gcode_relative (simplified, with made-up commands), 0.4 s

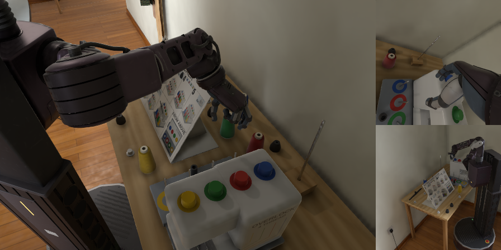R 102 -516 312, -10 5 -99, -1 -100 -5, 52, tips 13 7 104, 20 71 105, 5 71 105, -8 34 55, -18 33 50. Base. Camera -359 -572 769, 66 23 -72, 30 -95 -2

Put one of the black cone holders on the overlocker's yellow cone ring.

G91 G1 X58.0 Y35.4 Z1.5 A0.9 B-3.0 C15.9 S52.3
